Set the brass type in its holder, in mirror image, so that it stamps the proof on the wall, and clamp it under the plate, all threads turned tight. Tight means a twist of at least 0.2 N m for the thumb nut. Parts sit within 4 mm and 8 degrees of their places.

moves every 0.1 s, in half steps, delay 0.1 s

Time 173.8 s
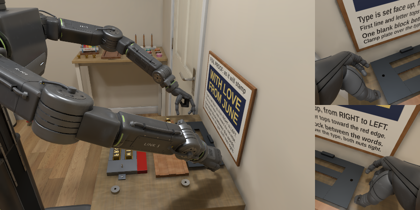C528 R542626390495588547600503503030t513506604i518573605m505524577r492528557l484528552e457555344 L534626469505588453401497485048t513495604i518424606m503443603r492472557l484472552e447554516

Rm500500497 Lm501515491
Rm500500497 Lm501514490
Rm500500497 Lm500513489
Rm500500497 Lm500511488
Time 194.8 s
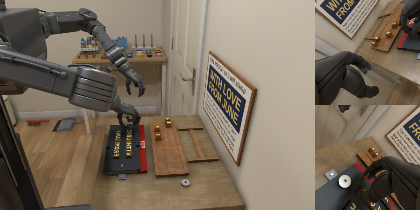C528 R475626443504600500595497532036t513515605i520564605m505564606r491534555l482533550e465554369 L476614493500600499406500534040t513487605i520434606m505434605r491467555l482468550e410539554

R598498366
R598498366
R598498366500498500500e462466406
R598498366e464460420
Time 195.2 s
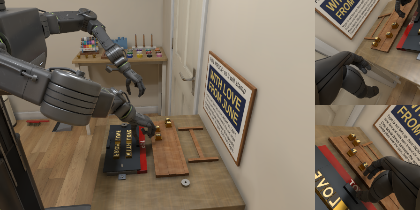C528 R491626422503600501594497533036t513515605i520564605m505564606r491534555l482533550e460549349 L476614493500600500406500534040t513487605i520434606m505434605r491467555l482468550e410539555

R600496366e466464434
R600498366e472466450
R598496366500498498500e476472460
R598498366e482484472
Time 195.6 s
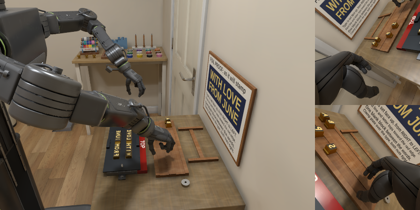C528 R506626404503600501594497534036t513515605i520564605m505564606r491534555l482533550e455543337 L476614493500600500406500534040t513487605i520434606m505434605r491467555l482468550e410539555

R592502376502498498500e486496480
R578510394e494510492
R556514424e500518500
R532510456e500514502
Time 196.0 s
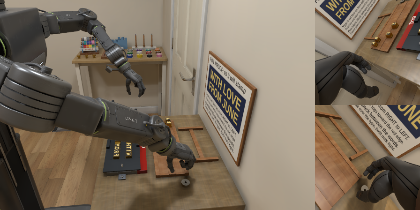C528 R521627384503600501594497535036t513515605i520564605m505564606r491534555l482533550e452541333 L476614493500600500406500534040t513487605i520434606m505434605r491467555l482468550e410539555

R514504480e500510502
hold
hold
hold
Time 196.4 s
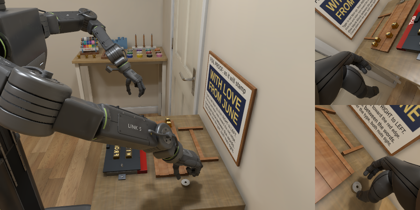C528 R525629378503600502594496535036t513515605i520564605m505564606r491534555l482533550e452543333 L476614493500600500406500534040t513487605i520434606m505434605r491467555l482468550e410539555

hold
R498526502t500505500i500494500m500494499 Lt500499500i500502500m500502500
R498548502 Lt500494499i500504499m500503499
R498552502t500505500i500494500m500494500 Lt500498500i500503500m500502500
R498538502t500504500i500494500m500495500 Lt500497500i500502500m500502500
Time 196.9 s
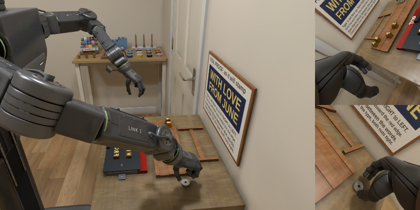C528 R525632378503600501594496535029t513518605i520560606m505560605r491534555l482533550e452545334 L476614493500600500406500534037t513485604i520436605m505436605r491467555l482468550e410539555

Rt500504500i500494500m500495500 Lt500492499i499505500m500505500r500499499l500499499
R496508500t500504500i500494500m500495500 Lt500499500i500501500m500501500r500500501l500499500
Rt500501500i500498500m500499500 Lt500492499i500505499m500504499r500500499l500500499
Rt501508498i499496499m500498499r500500499 Lt499503500i500499500m500499500r500500501l500500501
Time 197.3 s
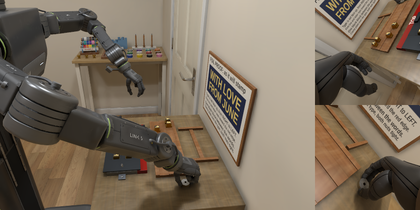C528 R525636379503600502594496535021t513521605i521554606m505555606r491534555l482533550e453548335 L476614493500600500406500534027t513479604i519440605m505440605r491466555l482467549e410539555

Rt501515495i498493497m500495497r500500497l501500498 Li500499500
Rt502520494i498491497m500492497 Lt500505501
Rt502518495
R498498500t502518495i499489497r500500498l500500498 L498500498
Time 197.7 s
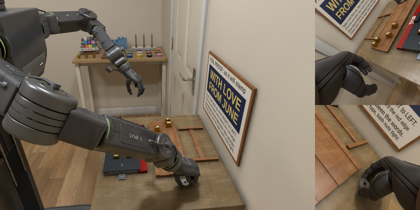C528 R525637378503600502594496535019t513522604i520554605m505554605r491534553l482533548e453549335 L476614493500600500406500534030t513482604i520439605m505439605r491466556l482467550e410539554

R498494500r500500498 L496500492500498500500
R498486500m499492497r500500498l500500498 L494502484500496500500
R498470500 L492506472500494500500
R496456500500496500500r500500498l501501498 L490508462500492498500
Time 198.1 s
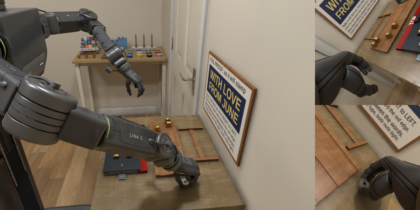C528 R525636378503600502594496535019t512522604i521554606m505554605r491534551l482533546e453548335 L475614491500600500405500532031t513483605i520439605m505439605r491466556l482467550e411539554

R486442504498478500500e498452488 L488508456500492498500
R472436506498456502500e494440484 L486508456500490498500
R462450508496440502500r500501498l500500499e486464478 L488508460500492498500
R458468512498430500500e474508470 L490506466500492498500
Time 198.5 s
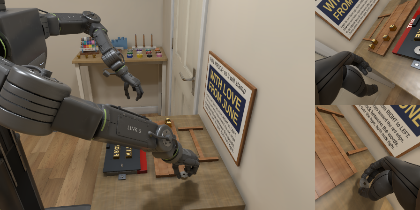C528 R524629379503600501590497544019t512522604i521554606m505553605r492534549l482534544e452542332 L474616486501600500404501528031t513483605i520439605m505439605r491466556l482467550e415542552

R458486514498424500500e468548470 L492506470
R450494516500412500500 L492506468500494500500
R442496516500396502500 L490508464500492500500
R432496518500380502500 L488510458500492498500
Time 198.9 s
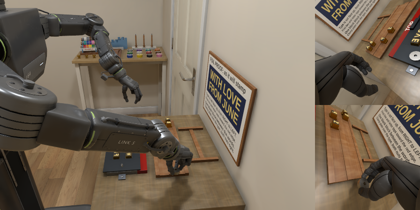C528 R516625381502600499561500580019t512522604i521554606m505553605r492535548l482534544e447545328 L473617480501600500403501524031t513483605i520439605m505439605r491466556l482467550e419544550

R428494522502372502500e508538520 L488510456500490498500
R426496524502368502500e526526536 L488510456498490498500
R426496524502368504500e538512548 L488510456498490498500
R426498524502368504500e542506554 L488510456500490498500
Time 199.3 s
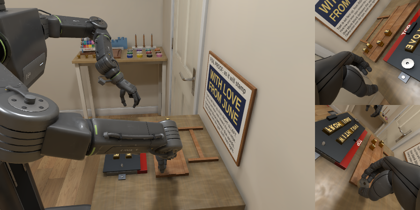C528 R505625384501600499496501600019t512522604i521554606m505553605r492535548l482534544e447552329 L471619473502600500402502519031t513483605i520439605m505439605r491466556l482467550e424548546

R426496522500368504500e548496560 L486510456500490498500
R426498522500368504500e552476566 L486510456500492500500
R426496522500368504500e556450574 L486510456500492500500
R426494520498368506500e558440582 L488510456500492498500
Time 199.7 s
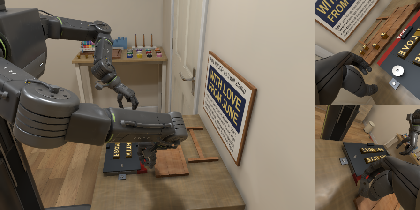C528 R495625387501600500438501578019t512522604i521554606m505553605r492535548l482534544e453551337 L470620466502600500401502514031t513483605i520439605m505439605r491466556l482467550e429552540

R426492518498368506500e552426586 L488510456498490498500
R426490518498368506500e546422590 L488508454498490498500
R426488516498370506500t503518495i497489496r500501499l500501499e538426592 L486508454500490498500
R432488514498380506500e528438580 L486508458500492498500e530518454
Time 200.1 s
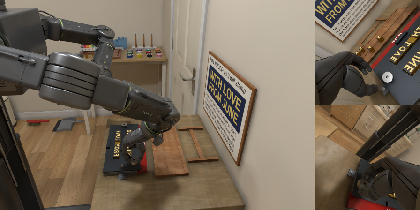C528 R484624391499600500401499517019t512523604i521554606m505553605r492535548l482534544e462540349 L469622459503600500400503509031t513483605i520439605m505439605r491466556l482467550e434556534

R442488510500398504500e520454564 L488508464500492498500e530508458
R458492506500426504500e512470546 L492506476
R476494504 L496502486
hold
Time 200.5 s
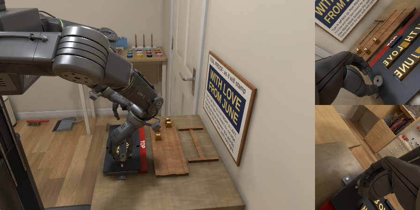C528 R474623393497600499410497457019t513522604i520554605m505553605r492536547l482535543e465531359 L467623453504600500400504505031t513483605i520439605m505439605r491466556l482467550e439559527

hold
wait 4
R496498502
hold
hold
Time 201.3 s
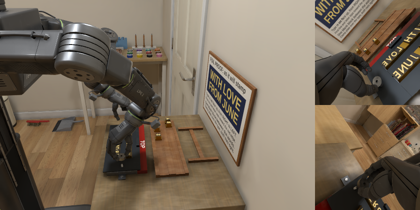C528 R473622393497600498412496452019t513522604i520554605m505553605r492536547l482535543e465531361 L467623453504600500400504504031t513483605i520439605m505439605r491466556l482467550e440559527

hold
R498500500 L498500500
R498508500 L498506500
R496516498500500498500 L500512500
R496524498 L500520500
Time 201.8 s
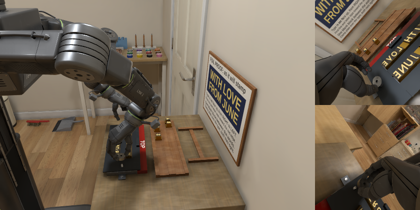C528 R473623393497600498412496452019t513522604i520554605m505553605r492536547l482535543e466531361 L467624453504600500400504504031t513483605i520439605m505439605r491466556l482467550e440559527

R496526498 L498524500
R498524500t501519494m501494497r500501500 L498526498
R498520500 L498526498
R498516500 L498522500
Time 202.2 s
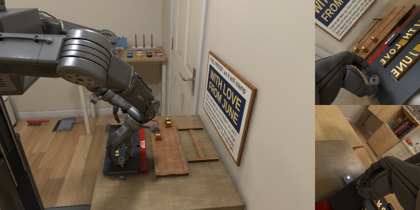C528 R473627393497600498412497453019t513522604i520554605m505553605r492536547l482535543e466534361 L467627453504600500400504504031t513483605i520439605m505439605r491466556l482467550e439561526

R498512500 L498516500
R498512500 L498510500
R498512500
L498502500
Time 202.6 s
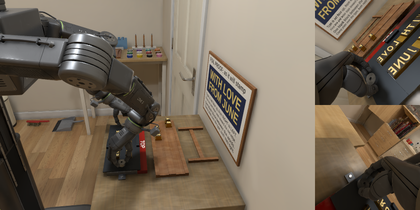C528 R473629393497600498412497452019t512522604i520554605m506554605r492536547l482535543e466536362 L467631453504600500400504504031t513483605i520439605m505439605r491466556l482467550e439563526

hold
hold
hold
R498500502500514500500t504523491i498487495m499490496 Lt500493500i500505500m500505500
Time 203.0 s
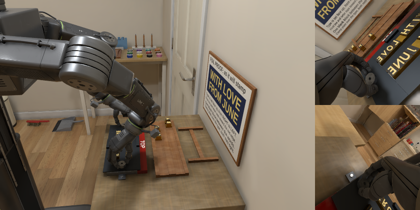C528 R473631393497600499412497452019t512522604i520554605m506554605r492536547l482535543e466537362 L467631452504600500400504504031t513483605i520439605m505439605r491466556l482467550e439563526

R498500502500536500500t504525491i498486495e498510488 L498500500500502500500i500510500m500511500
R498500500500576500500m499489496 L498498500500504500500i500505500m500510500
R498500500500612500500 L498498500500508500500t500499500i500505500m500505500
R498500500500636500500 L496498500500512500500t500492498i500502499m500501499
